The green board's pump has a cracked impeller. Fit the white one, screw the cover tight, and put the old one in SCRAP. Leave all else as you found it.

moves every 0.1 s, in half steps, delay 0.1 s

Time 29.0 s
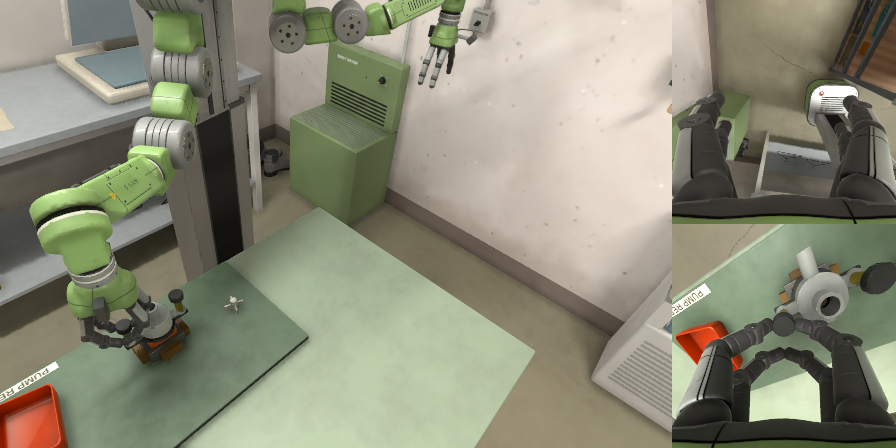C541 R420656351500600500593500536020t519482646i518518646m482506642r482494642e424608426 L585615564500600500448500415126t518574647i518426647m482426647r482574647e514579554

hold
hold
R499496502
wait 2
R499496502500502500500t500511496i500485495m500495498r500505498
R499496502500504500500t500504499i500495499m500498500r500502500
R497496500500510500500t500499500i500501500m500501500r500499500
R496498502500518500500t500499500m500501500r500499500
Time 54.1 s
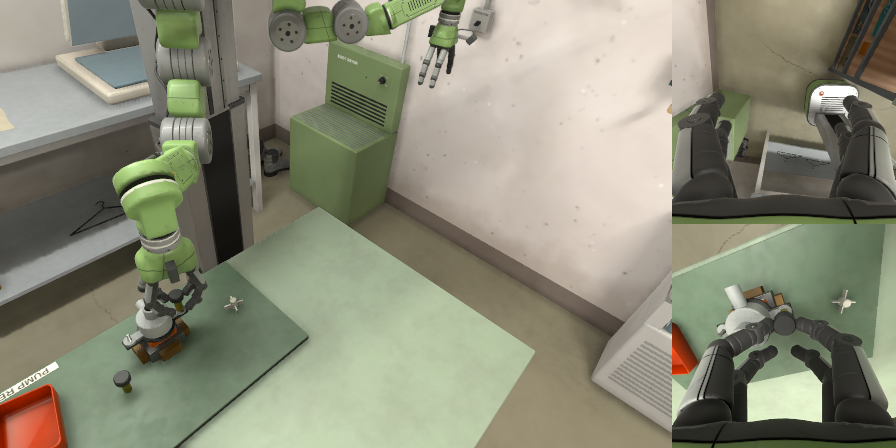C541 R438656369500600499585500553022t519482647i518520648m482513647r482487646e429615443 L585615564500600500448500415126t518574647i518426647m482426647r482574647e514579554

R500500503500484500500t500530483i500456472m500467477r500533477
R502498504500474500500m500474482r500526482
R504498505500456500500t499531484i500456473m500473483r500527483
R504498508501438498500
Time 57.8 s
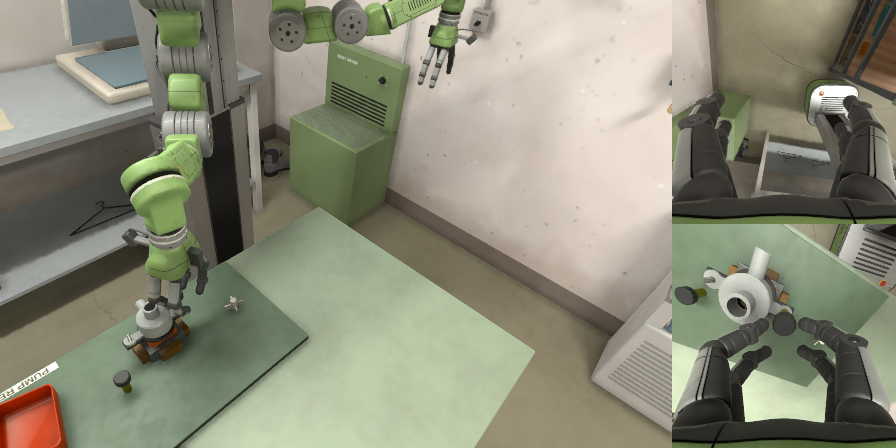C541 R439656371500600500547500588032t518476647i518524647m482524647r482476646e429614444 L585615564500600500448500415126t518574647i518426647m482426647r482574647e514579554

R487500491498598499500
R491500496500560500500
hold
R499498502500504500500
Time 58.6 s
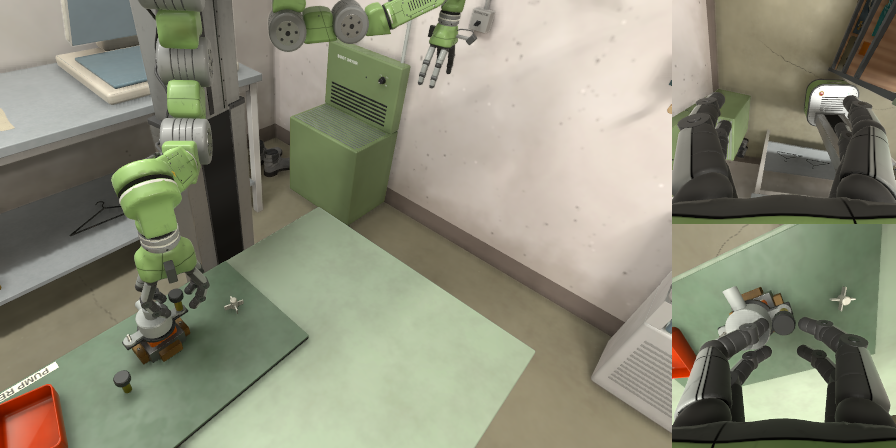C541 R438656369500600500588500548032t518476647i518524647m482524647r482476646e429616443 L585615564500600500448500415126t518574647i518426647m482426647r482574647e514579554

R498500503500494500500t500502499i500497499m500498499r500502499
R500500503500488500500t500506498i500491497m500491497r500509497
R504500505500462500500t500510496i500485494m500486495r500514495
R506498509500432500500t500514494i500480492m500482493r500518493
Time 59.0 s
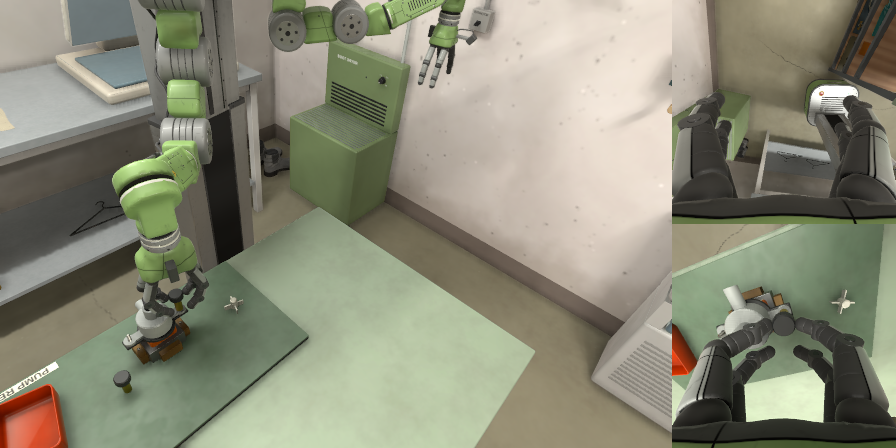C541 R438656370500600500583500556023t519481646i518519646m482516645r482484645e429615443 L585615564500600500448500415126t518574647i518426647m482426647r482574647e514579554

R508498513500404500500t500513495i500481493m500488495r500512495
R507498517500384500500t500514495i500480492m500492497r500508497
R503498520500376500500m500494498r500506498
R501498520500376500500
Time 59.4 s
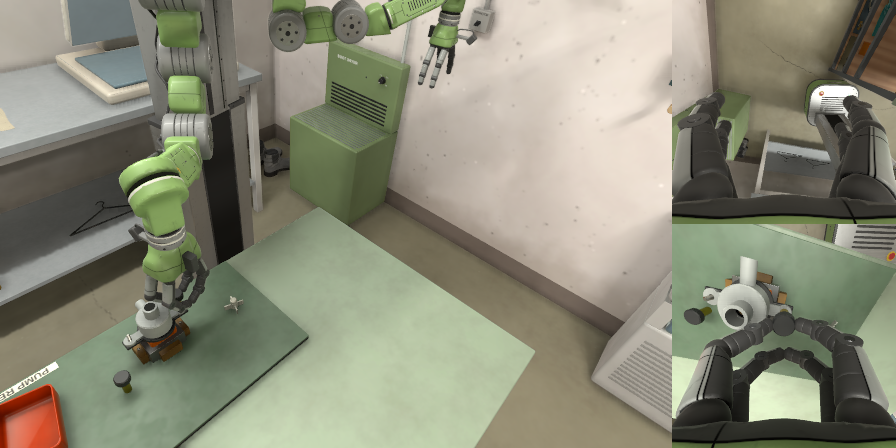C541 R440656372500600500526500597021t519482646i518518646m482506642r482494641e429613447 L585615564500600500448500415126t518574647i518426647m482426647r482574647e514579554

R496498519502376501500
R492498519502376501500
R486498517501376498500
R482498514501376498500
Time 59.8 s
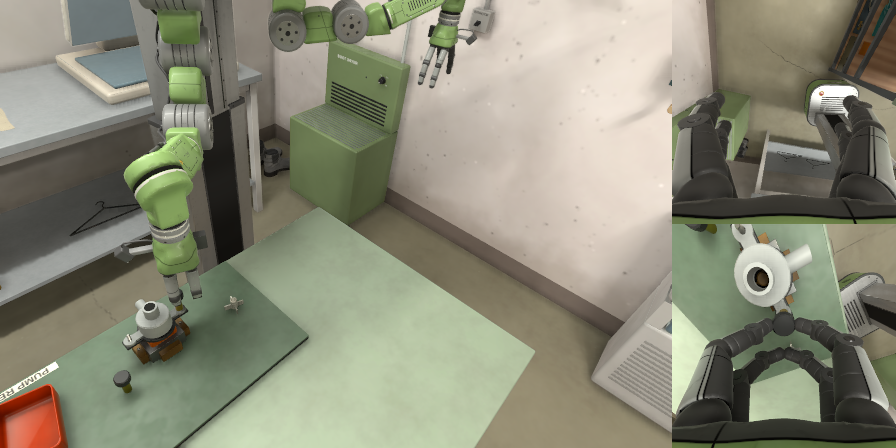C541 R439656376500600500441500581021t519482646i518518646m482506642r482494642e428610451 L585615564500600500448500415126t518574647i518426647m482426647r482574647e514579554

R482500512500376500500
R481500506500378500500
R479498502500378500500
R480498498500386500500
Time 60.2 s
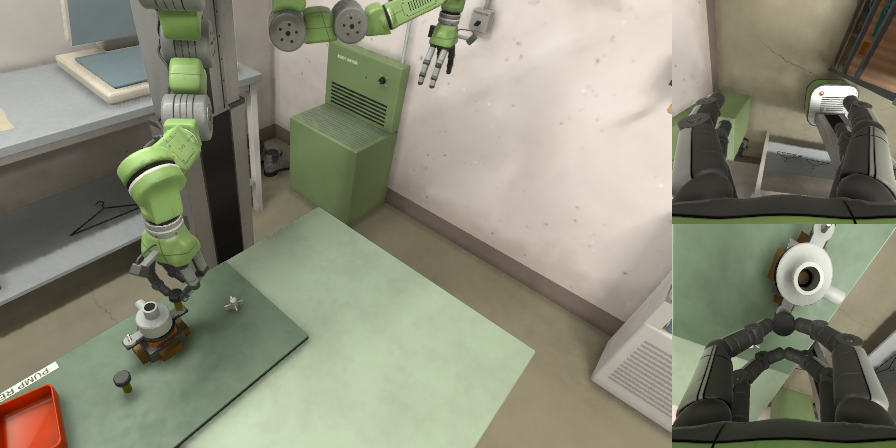C541 R436656378500600500400500506021t519482646i518518646m482506642r482494642e427606454 L585615564500600500448500415126t518574647i518426647m482426647r482574647e514579554

R487500498500428500500
R494500498500472500500
hold
hold
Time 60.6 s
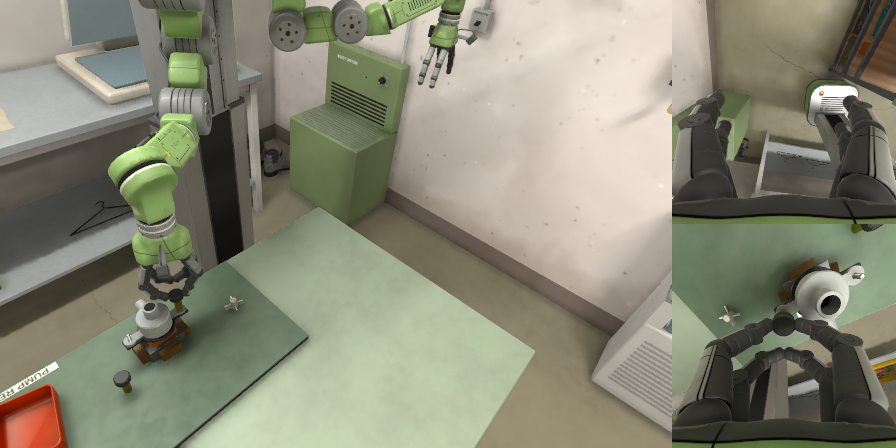C541 R434656378500600500407500464021t518482646i518518646m482506642r482494642e427604454 L585615564500600500448500415126t518574647i518426647m482426647r482574647e514579554

R499498502500504500500t500511496i500485495m500495498r500505498
R499498502500506500500t500504499i500495499m500498500r500502500
R500500500500508500500t500499500i500501500m500501500r500499500
R500500500500518500500t500499500m500501500r500499500
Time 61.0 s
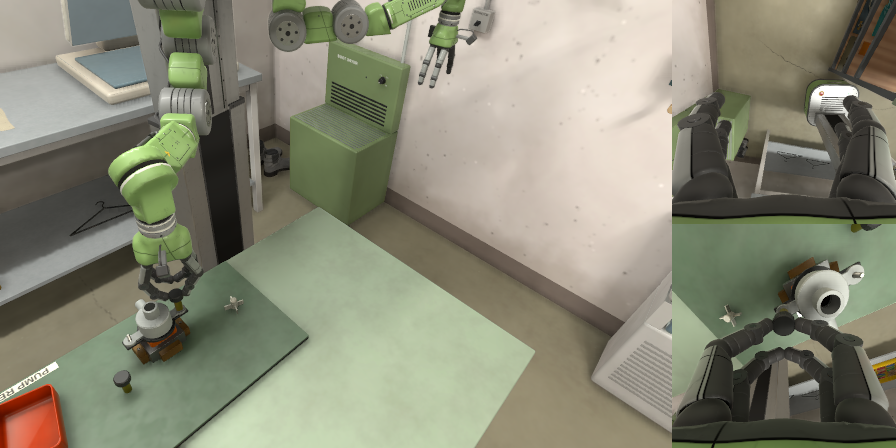C541 R434656378500600500406500466022t518481647i518519646m482507643r482493642e427604454 L585615564500600500448500415126t518574647i518426647m482426647r482574647e514579554

R506500502500548500500t500498500i500501500m500502500r500498500
R510500503500580500500t500498500i500502500m500502500r500498500
R514500500499604502500t500496500i500505500m500507501r500493501
R515500496500616500500m500511503r500489503
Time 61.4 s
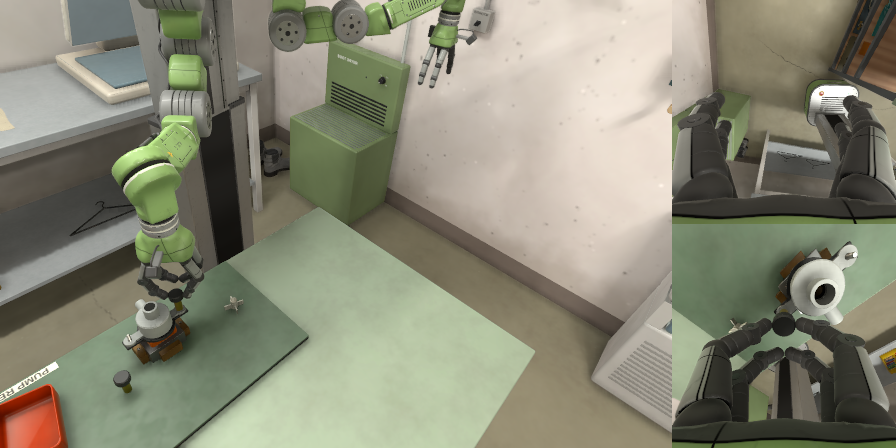C541 R436656378500600500400500507027t518479647i518521646m482509643r482491642e427607453 L585615564500600500448500415126t518574647i518426647m482426647r482574647e514579554

R515498493500622500500t500498500i500502500m500512503r500488503
R513498489500624500500m500509503r500491503
R510500485500626500500m500506501
R507500483498624499500r500497501
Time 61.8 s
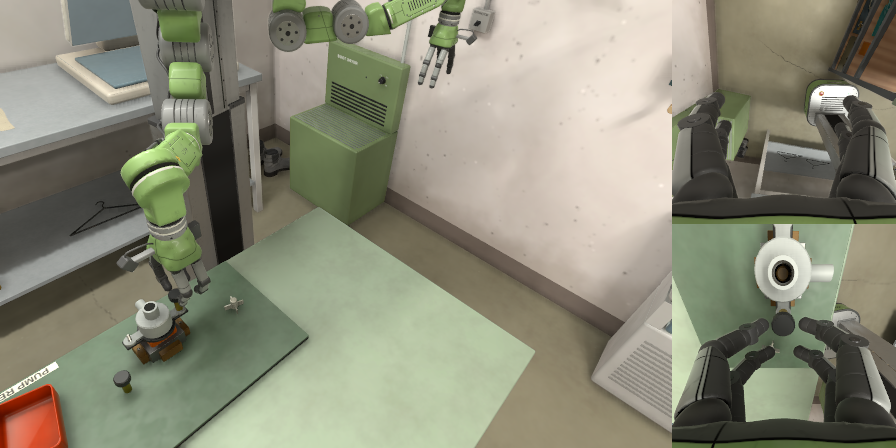C541 R439656376500600500441500581033t518476647i518524646m482521646r482479646e428610450 L585615564500600500448500415126t518574647i518426647m482426647r482574647e514579554

R503500482500624500500m500502500
R498500482500624500500
R496498482500624500500r500499500
R492498484499622502500
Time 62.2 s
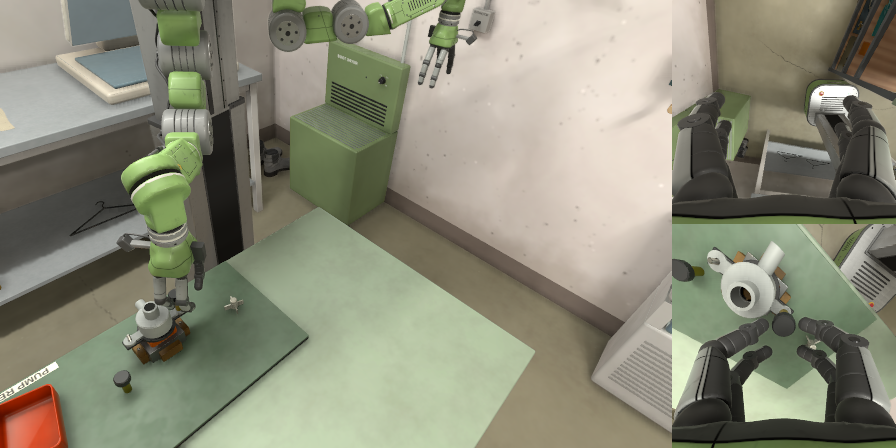C541 R440656372500600500526500597033t518476647i518524646m482523646r482477646e429614445 L585615564500600500448500415126t518574647i518426647m482426647r482574647e514579554

R488498486499614502500
R487500491500598500500
R491500496500560500500
R496500499500524500500
